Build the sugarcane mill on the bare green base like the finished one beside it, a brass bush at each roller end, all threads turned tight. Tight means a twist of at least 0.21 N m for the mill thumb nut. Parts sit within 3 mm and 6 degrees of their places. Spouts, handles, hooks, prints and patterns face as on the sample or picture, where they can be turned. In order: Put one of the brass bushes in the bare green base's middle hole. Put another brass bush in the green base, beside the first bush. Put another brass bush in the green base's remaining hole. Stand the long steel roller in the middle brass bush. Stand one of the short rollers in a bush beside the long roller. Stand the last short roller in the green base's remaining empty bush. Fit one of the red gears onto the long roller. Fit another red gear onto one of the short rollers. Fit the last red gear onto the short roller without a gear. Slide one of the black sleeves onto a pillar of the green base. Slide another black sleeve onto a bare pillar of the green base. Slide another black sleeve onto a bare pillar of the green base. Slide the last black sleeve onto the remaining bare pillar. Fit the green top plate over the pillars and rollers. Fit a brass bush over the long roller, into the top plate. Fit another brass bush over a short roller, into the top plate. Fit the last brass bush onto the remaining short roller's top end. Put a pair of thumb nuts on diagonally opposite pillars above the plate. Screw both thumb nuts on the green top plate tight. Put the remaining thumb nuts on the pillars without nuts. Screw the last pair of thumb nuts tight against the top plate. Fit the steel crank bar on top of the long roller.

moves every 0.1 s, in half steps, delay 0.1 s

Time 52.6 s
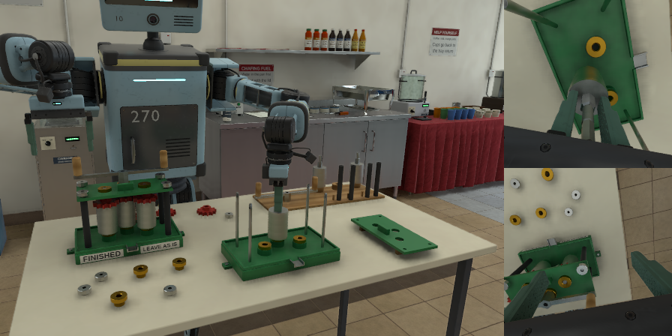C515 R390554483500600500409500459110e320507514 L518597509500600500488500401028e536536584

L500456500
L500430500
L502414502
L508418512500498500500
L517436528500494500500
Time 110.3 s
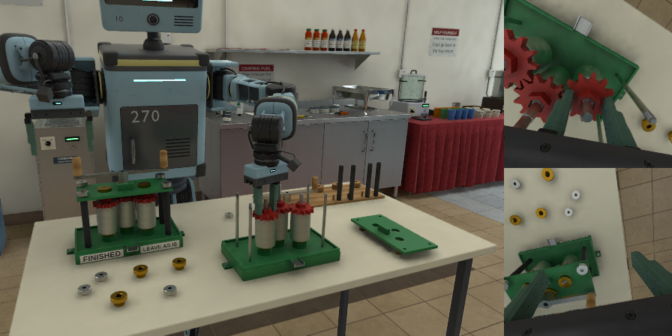C515 R390554483500600500409500459110e320507514 L509595496500600500421500439039e524529572

L502468500
L504444503500498500500
L506422509500496500500
L516410522500494500500
L529410537500492500500
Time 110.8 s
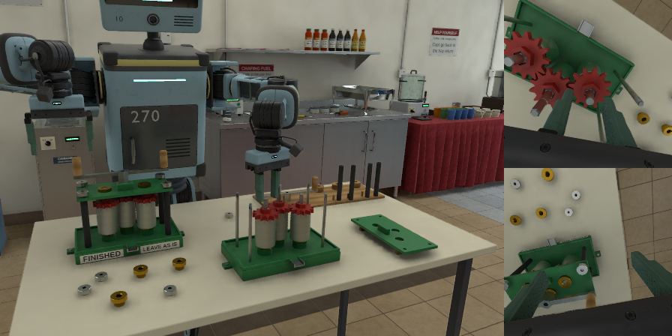C515 R390554483500600500409500459110e320507514 L511581498500600499422500437039e527521575

L542418554500490500500e549452551
L552436566500490500500
L561452574502490500495
L564466578502490502500
L567476583500490500500
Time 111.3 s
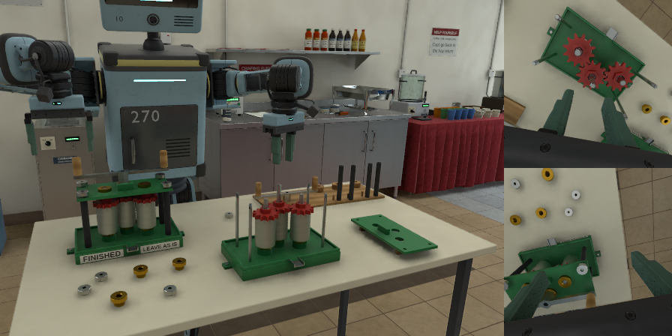C515 R390554483500600500409500459110e319507514 L524563515500600500428500430034e542512593

L568488585500490500500
L569494583502488500500
L569500583502488500500
L567504583500488500500
L567508583500490500500e522506584
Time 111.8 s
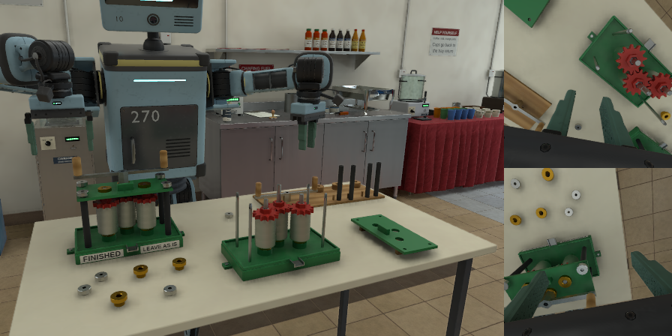C515 R390554483500600500409500459110e319507514 L543561538500600499436500423034e553514617

L568512585502490500500e515506585
L568514585502488500500
L567518583500488500500
L567520583500490500500
L567520581500490500500
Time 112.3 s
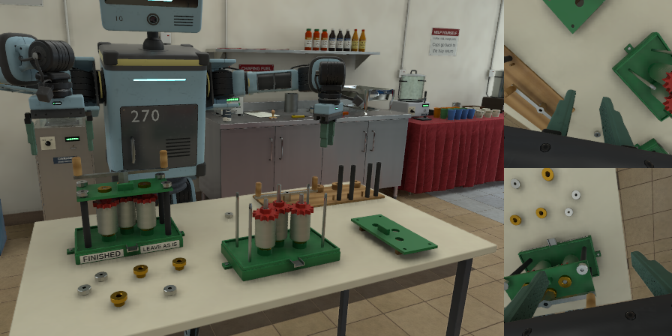C515 R390554483500600500409500459110e320507514 L562564561500600499445499417034e556518640

L569520583502488500500
L569520583502488500500
L567522583500490500500
L567524583500490498500
L567524583500488498500
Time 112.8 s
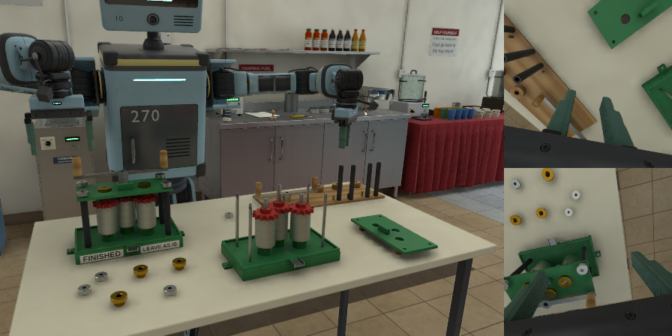C515 R390554483500600500409500459110e320507514 L581570583499600499454499411034e554521657

L567524583500488500500
L565524581500490500500
L567528581500490500500
L565530581500488500500
L563532580500488500500
